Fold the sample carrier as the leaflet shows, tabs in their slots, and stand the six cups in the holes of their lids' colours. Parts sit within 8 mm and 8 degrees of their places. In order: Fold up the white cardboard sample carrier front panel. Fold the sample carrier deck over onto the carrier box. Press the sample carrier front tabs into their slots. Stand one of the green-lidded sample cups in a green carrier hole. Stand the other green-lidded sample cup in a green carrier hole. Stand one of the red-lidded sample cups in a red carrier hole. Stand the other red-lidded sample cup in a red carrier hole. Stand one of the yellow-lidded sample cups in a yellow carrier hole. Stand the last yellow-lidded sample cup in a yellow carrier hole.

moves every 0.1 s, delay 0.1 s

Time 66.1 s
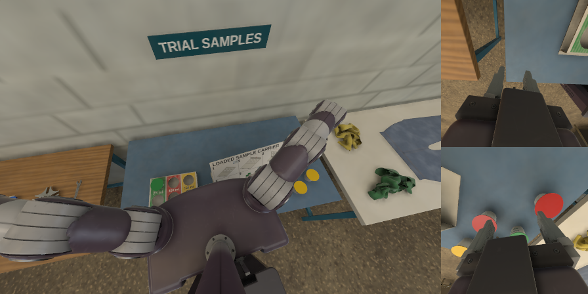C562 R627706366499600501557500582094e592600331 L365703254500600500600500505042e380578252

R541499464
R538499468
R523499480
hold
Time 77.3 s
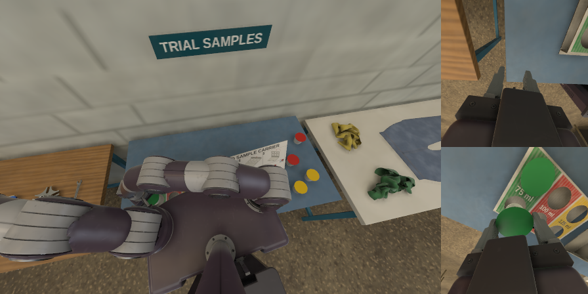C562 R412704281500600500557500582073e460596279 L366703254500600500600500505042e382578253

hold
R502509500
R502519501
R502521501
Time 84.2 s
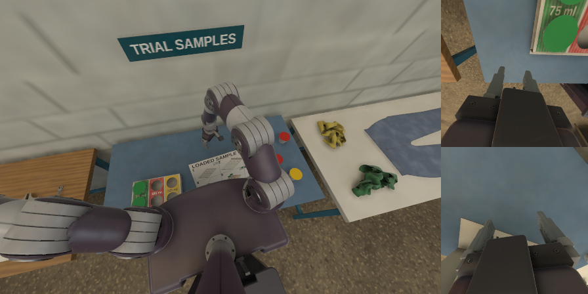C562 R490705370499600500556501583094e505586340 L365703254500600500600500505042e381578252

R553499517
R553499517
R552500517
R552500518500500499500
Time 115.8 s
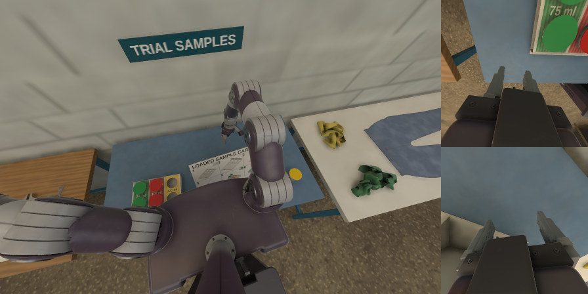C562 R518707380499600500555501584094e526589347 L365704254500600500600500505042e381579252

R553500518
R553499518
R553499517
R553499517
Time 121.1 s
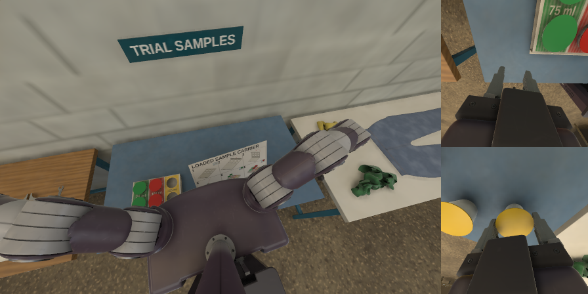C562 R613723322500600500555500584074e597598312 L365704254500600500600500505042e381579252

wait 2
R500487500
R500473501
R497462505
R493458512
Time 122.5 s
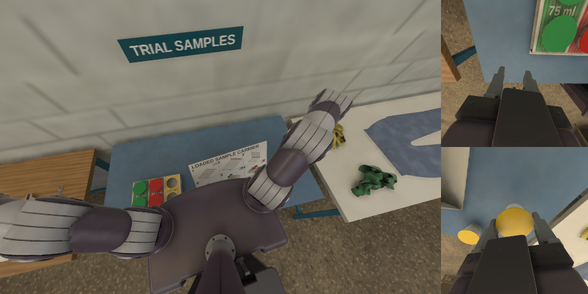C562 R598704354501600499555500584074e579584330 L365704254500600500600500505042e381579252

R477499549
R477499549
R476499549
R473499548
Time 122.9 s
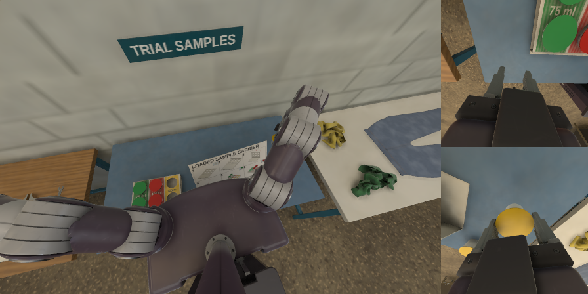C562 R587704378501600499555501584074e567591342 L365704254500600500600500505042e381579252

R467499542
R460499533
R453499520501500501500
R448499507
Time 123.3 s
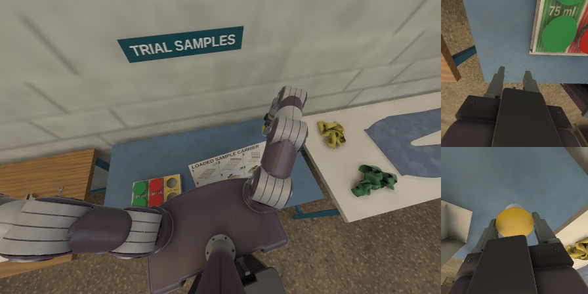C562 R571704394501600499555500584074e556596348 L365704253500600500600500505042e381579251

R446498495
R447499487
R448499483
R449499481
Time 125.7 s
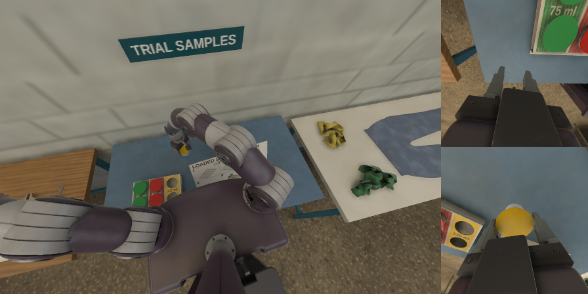C562 R441704352501600500555499584074e478596322 L365704254500600500600500505042e382579252

R461499466
R470500457
R484500450
R496500450499500501500
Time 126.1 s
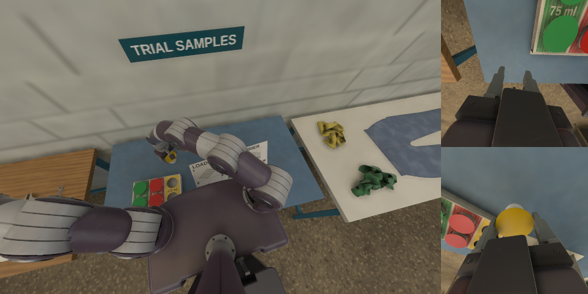C562 R423704335501600501555499584074e468599309 L365704254500600500600500505042e382579252

R502499468
R503499489
R502499499
hold
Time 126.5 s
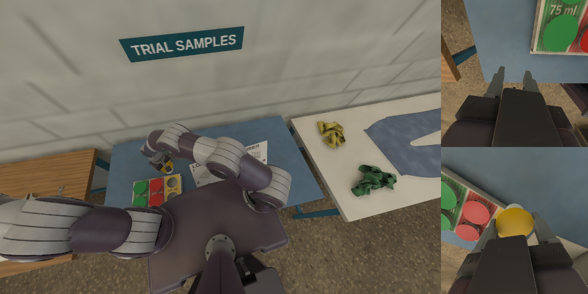C562 R423704324500600500555500584074e467597306 L365704254500600500600500505042e382579253

hold
hold
R502498498
hold
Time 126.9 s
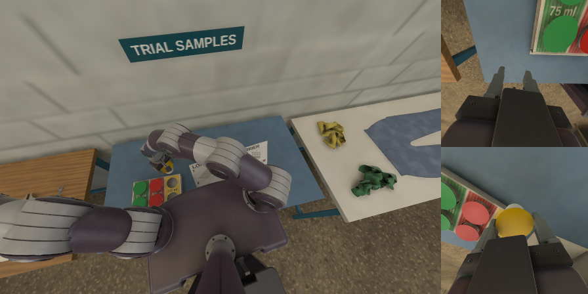C562 R423705324500600500555500584074e468597305 L365704254500600500600500505042e382579252

hold
R502499499
hold
hold
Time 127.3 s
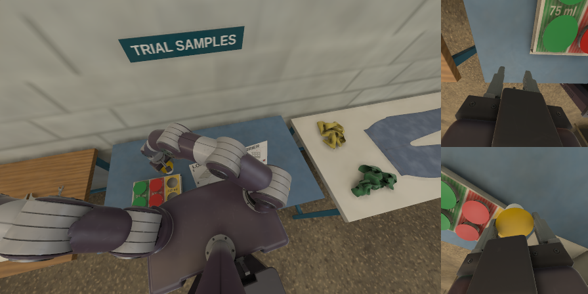C562 R423705324500600500555500584074e468597305 L365704254500600500600500505042e382579252

R507499479
R512500460
R512499459
R510499468
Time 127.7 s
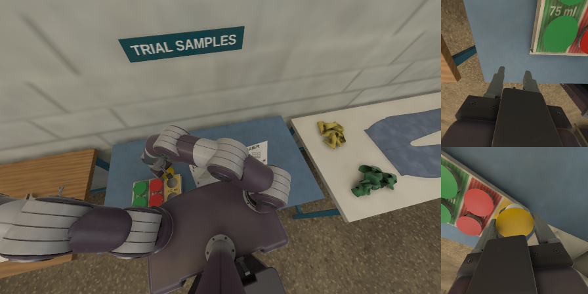C562 R426705313500600500555500584074e467593300 L365704254500600500600500505042e382579252

R506499482
hold
hold
hold
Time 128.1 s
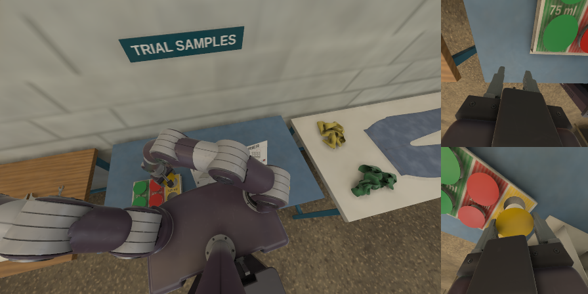C562 R428705307500600500555500584074e467591296 L365704254500600500600500505042e382579252

hold
hold
R502508498
R502518498
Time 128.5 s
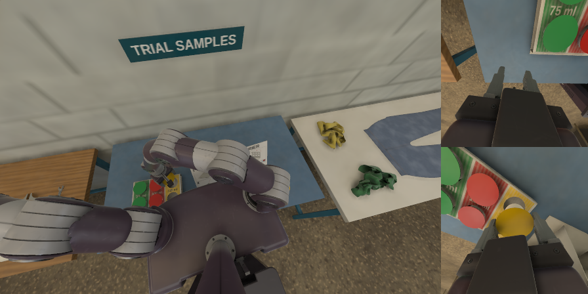C562 R428706307500600500555500584074e467592296 L365704254500600500600500505042e382579252

R502522498
R501520499
R501519500
R501518500
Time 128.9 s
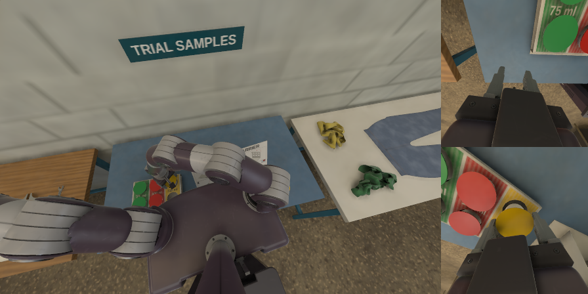C562 R428715307501600500555500584074e466599296 L365704254500600500600500505042e382579252

R502516499
R502512499
R501506500
R501501500500500501511
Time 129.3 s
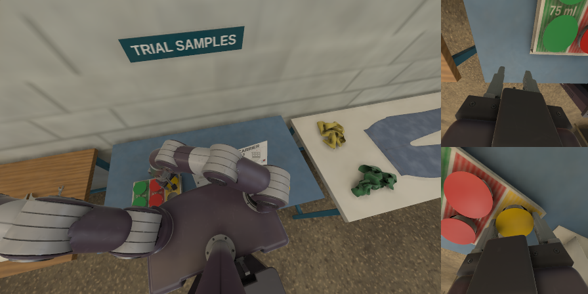C562 R428722307501600500555500584074e465605297 L365704254500600500600500505042e382579252

R501499499
R502499499500500500500
hold
hold
hold
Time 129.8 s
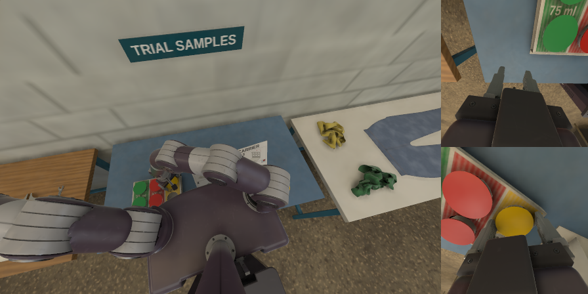C562 R428722307500600500555500584085e465606297 L365704254500600500600500505042e382579252

hold
R501483500
R501466500
R501455499500502500500
R502449499500504500509
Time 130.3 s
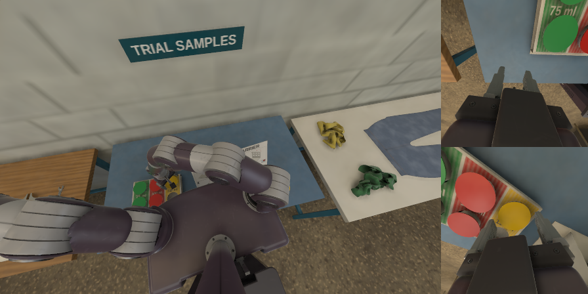C562 R428713307500600500555500583085e466599297 L365704254500600500600500505042e382579252

R502446499500506499500
R502446499500507499500
R502446499500508499500
R503446500499509499500
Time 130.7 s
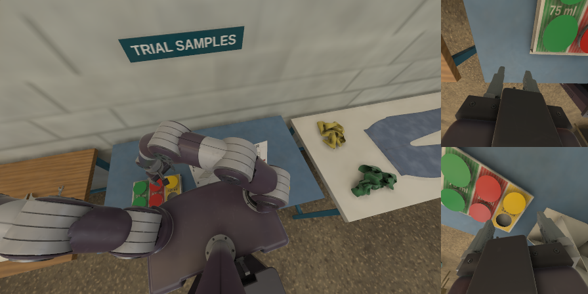C562 R428687307499600501564500577094e472576295 L365704254500600500600500505042e382579252

R507446502499509499500
R515449504500510499500
R527456507500511499500
R537465510500511499500
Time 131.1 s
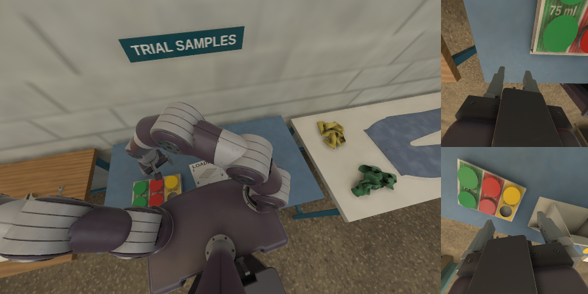C562 R432668308499600500573500568094e480564294 L365704254500600500600500505042e382579252

R545478513500511499500
R550488514500510499500
R552494515499509499500
R553498515500508499500
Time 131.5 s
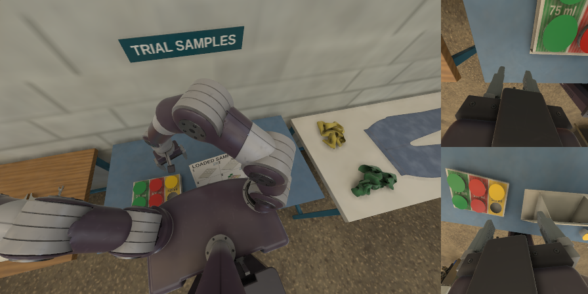C562 R451660314499600500583501556094e493552295 L365704254500600500600500505042e382579252

R553500515500508499500
R553500515500509499500
R553499515500509499500
R553499515501508499500
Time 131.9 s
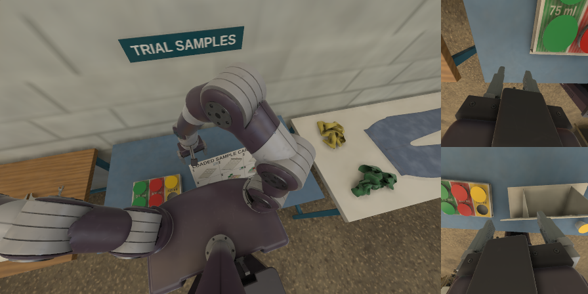C562 R476659322499600499590501543094e509545298 L365704254500600500600500505042e382579252

R553500515501508498500
R553500515500509498500
R554500515500509499500
R554500516501508499500
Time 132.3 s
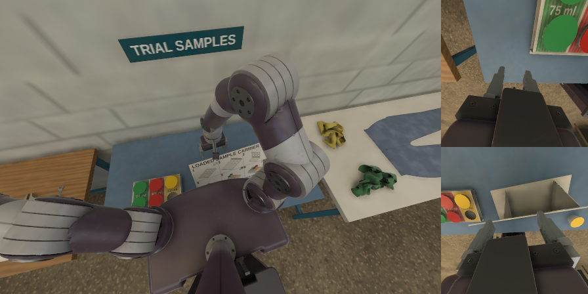C562 R495659328499600499594501533094e517543299 L365704254500600500600500505042e382579252

R553499516501508498500
R553499515500509498500
R554500515500509498500
R554500515501508498500
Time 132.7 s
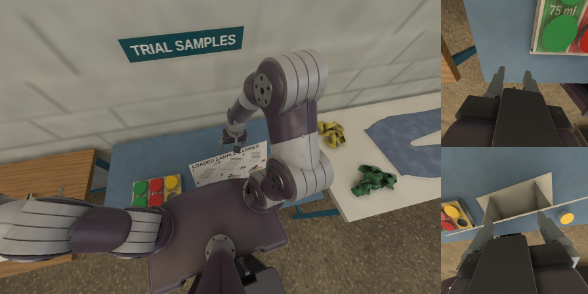C562 R517659335499600499598501521094e527542301 L365704254500600500600500505042e381579252

R554500513501508498500
R555499510500509498500
R555499502500510498500
R554500493500510498500
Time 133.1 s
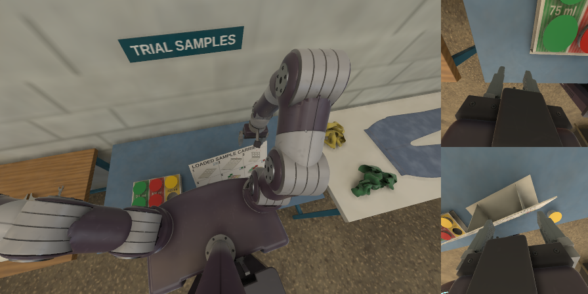C562 R539659340499600499600501508094e537542304 L365704254500600500600500505042e381579252

R551500482500509498500
R547500472500509499500
R543500465500509499500
R542499462500509498500
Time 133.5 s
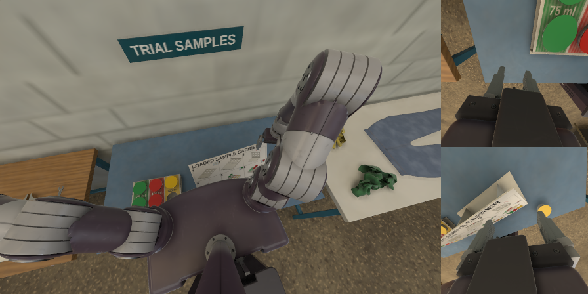C562 R561659330498600500600502492094e547542298 L365704254500600500600500505042e381579252

R540499461499508498500
R540500461499508498500
R540503461499509498500
R539507462498510499500
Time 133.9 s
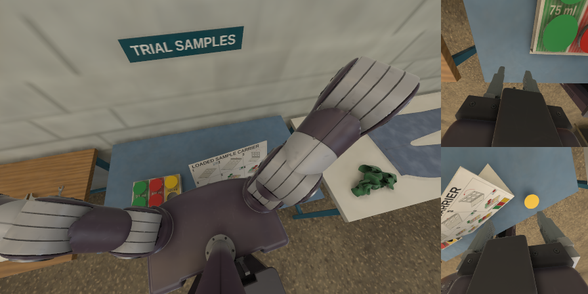C562 R578660314499600502598501480094e554541291 L365704254500600500600500505042e381579252

R536515464498510499500
R533526468498511499500
R525537476499511499500
R517546484499511498500
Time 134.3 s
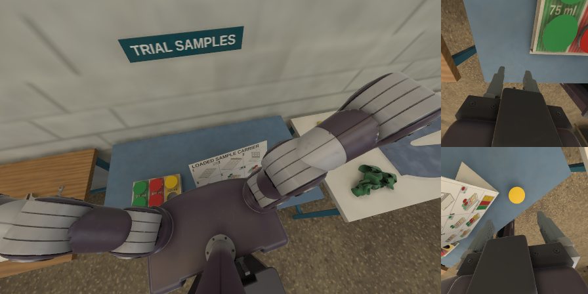C562 R591668302499600501594502466094e564545290 L365704254500600500600500505042e381579252

R509550491499510498500
R503552496499509499500
R500551499499508499500
R500547500500507499500
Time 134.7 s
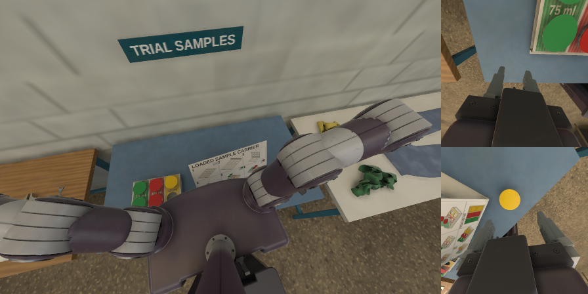C562 R594693299499600500588501452094e585566295 L365704254500600500600500505042e381579252

R500529500500505499500
hold
R499500500
hold
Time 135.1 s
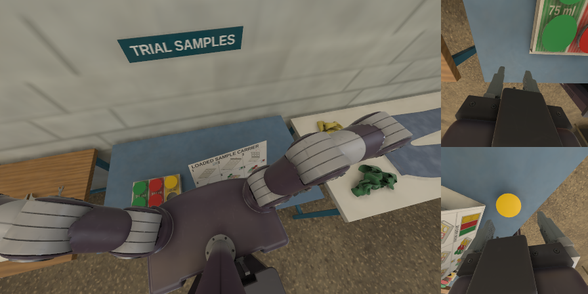C562 R593700299500600500585500448094e588573297 L364704254500600500600500505042e381579252

R500500500
hold
R501502500
R501512500500502500500e508512503
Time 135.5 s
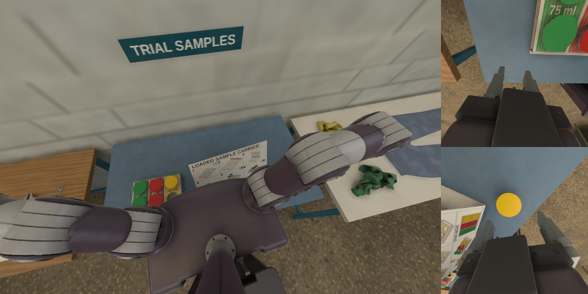C562 R594700299500600500585500448094e589573297 L365704254500600500600500505042e381579252

R500521500500503500500e514521505
R500516500500502500500
hold
R500500500
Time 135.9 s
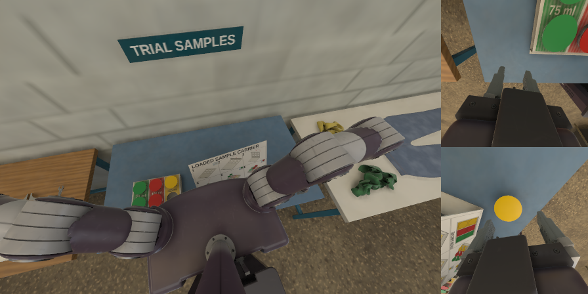C562 R593707299500600500584500446094e592580298 L364704254500600500600500505042e380579252

hold
hold
hold
R500500501
hold
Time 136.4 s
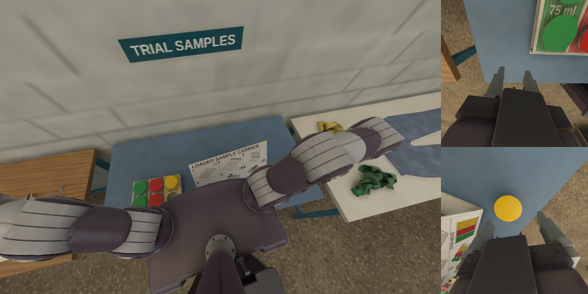C562 R594707299500600500584500446094e593580299 L365704254500600500600500505042e381579252

hold
hold
R495511506
R492522510
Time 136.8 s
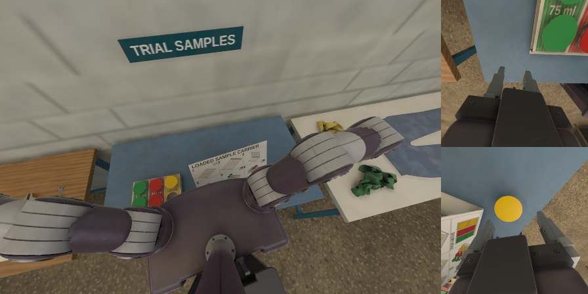C562 R593709300500600500584500446094e593581300 L365704254500600500600500505042e381579252

R493526509
R497524505
R499522502
R500519500
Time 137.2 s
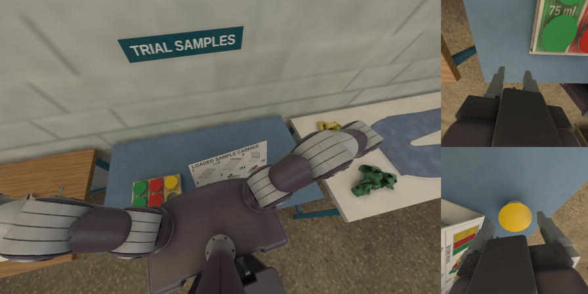C562 R591720302500600499584500446094e594592304 L365704254500600500600500505042e381579252

R500513499
R499506499
hold
R500500500
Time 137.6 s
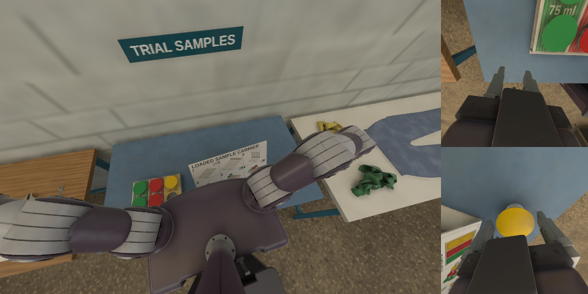C562 R591723302500600500584500446094e595596305 L365704254500600500600500505042e381579252

R500500500500500500476
hold
hold
hold
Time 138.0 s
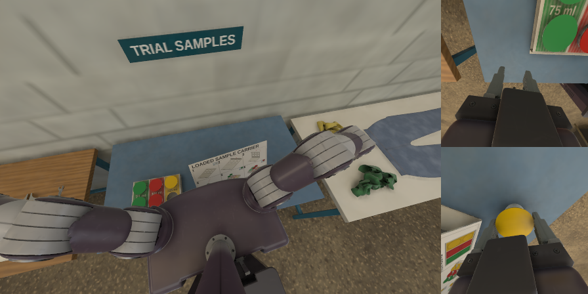C562 R591723302500600500584500445074e595596305 L365704254500600500600500505042e381579252

hold
R500499500500500500494
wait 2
R500488500
R500474500
R500461500
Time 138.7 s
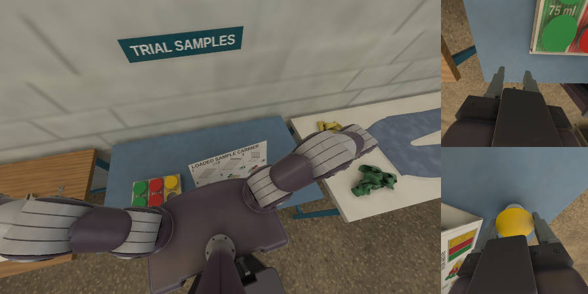C562 R591718302500600500584500445074e594591304 L364704254499600500600501505042e381579252

R500453499
R500449499
R500447500
R500447500
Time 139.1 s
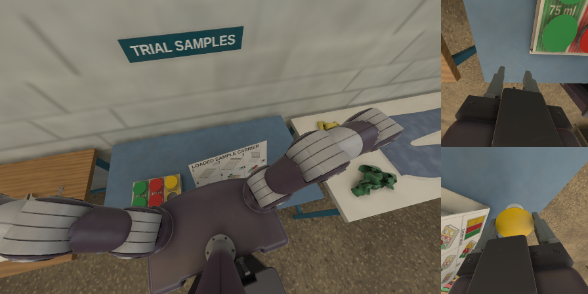C562 R591696302501600500584500446074e586569300 L365704254500600500600500505042e381579252

R500447500
R500447500
R500446501
R498447503
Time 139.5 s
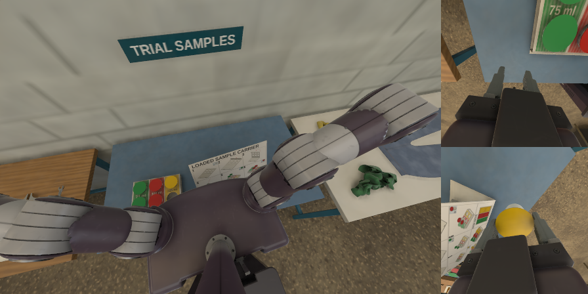C562 R590673302501600500584500445074e571549293 L365704254500600500600500505042e381579252

R495448506
R487453514
R479460522
R471471530
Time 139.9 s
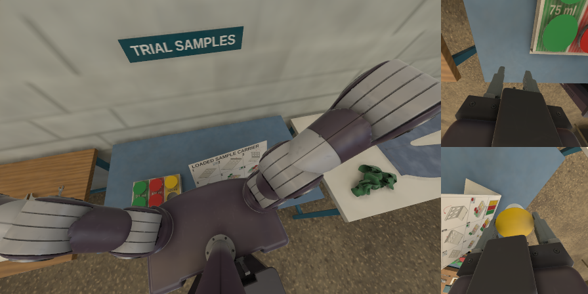C562 R586655307501600499584499445074e557540288 L365704254500600500600500505042e381579252

R465482535
R463492538
R463497539502500502500
R462499539
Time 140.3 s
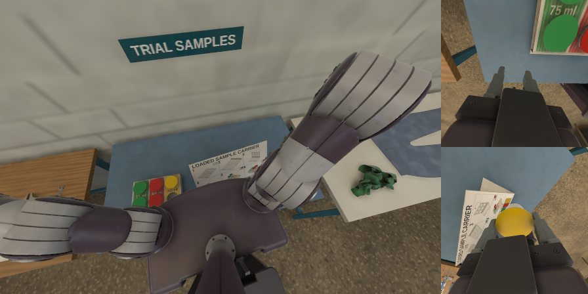C562 R569648323501600499584498445074e545536289 L365704254500600500600500505042e381579252

R461499538
R458499535
R456500530
R452500519
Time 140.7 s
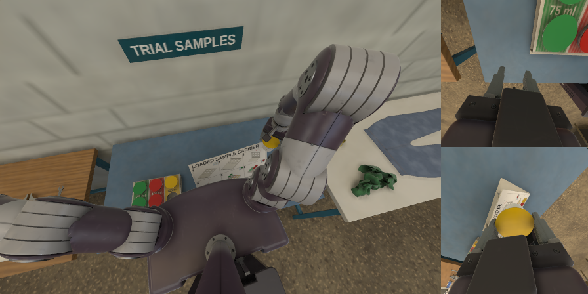C562 R554648336502600499584498445074e542537293 L365704254500600500600500505042e381579252

R449499507
R448499493
R449499483
R451499478
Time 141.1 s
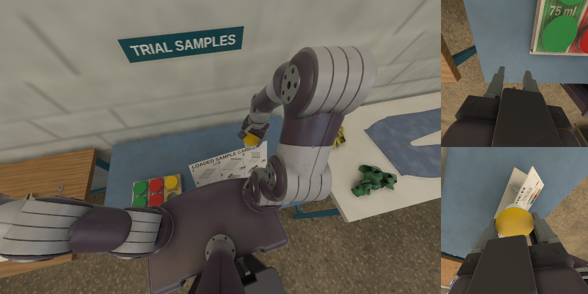C562 R529648335502600500584498445074e534536293 L365704254500600500600500505042e381579252

R452499476
R452499476499500503500
R452499476
R452500476
